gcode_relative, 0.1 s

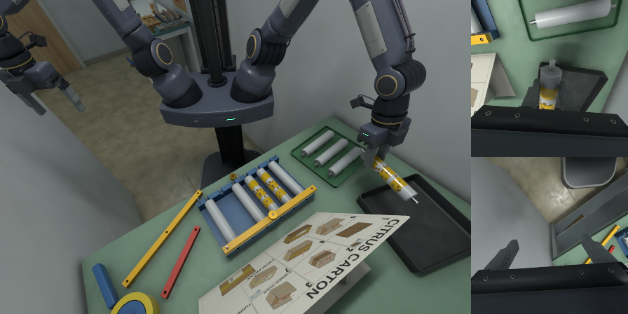R 341 -391 1129, 0 0 -100, 0 100 0, 110. L 446 472 960, 21 9 -97, -40 92 0, 31. Base. Camera 810 136 1454, -63 -8 -78, -1 100 -9

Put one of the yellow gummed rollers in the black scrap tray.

T2 G91 G1 X6.7 Y21.4 Z-1.0 A0.1 B-0.3 C-0.7 S0.0
